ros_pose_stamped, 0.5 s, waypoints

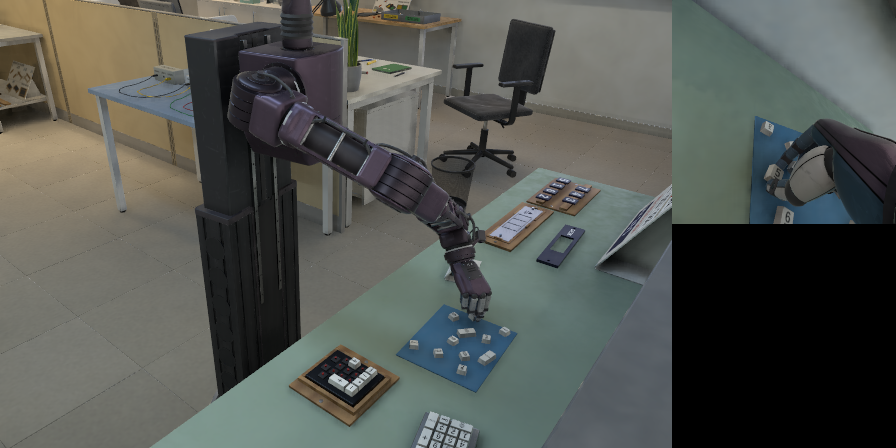R 478 26 786, 3 -2 -100, 82 -57 4, 6, tips 13 25 105, 13 50 106, 6 37 60, -8 34 53, -18 33 48. Base. Camera 735 -940 1502, -47 75 -47, 85 53 1
pose: {position: {x: 0.4780, y: 0.0257, z: 0.7855}, orientation: {x: 0.886, y: 0.463, z: 0.008, w: 0.017}}
gripper: {position: 0.0059}
thumb: {thumb_x: 0.0127, thumb_y: 0.0252, thumb_z: 0.1047}
index: {index_x: 0.0133, index_y: 0.0505, index_z: 0.1060}
middle: {middle_x: 0.0056, middle_y: 0.0370, middle_z: 0.0599}
ring: {ring_x: -0.0080, ring_y: 0.0344, ring_z: 0.0531}
little: {little_x: -0.0180, little_y: 0.0329, little_z: 0.0481}
base: {forward: 0.0000, left: 0.0000, turn_left: 0.000}

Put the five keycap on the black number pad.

pose: {position: {x: 0.4788, y: 0.0197, z: 0.8203}, orientation: {x: 0.884, y: 0.467, z: 0.008, w: 0.017}}
gripper: {position: 0.0000}
thumb: {thumb_x: 0.0129, thumb_y: 0.0287, thumb_z: 0.1039}
index: {index_x: 0.0138, index_y: 0.0471, index_z: 0.1051}
middle: {middle_x: 0.0055, middle_y: 0.0370, middle_z: 0.0597}
ring: {ring_x: -0.0080, ring_y: 0.0344, ring_z: 0.0530}
little: {little_x: -0.0179, little_y: 0.0329, little_z: 0.0479}
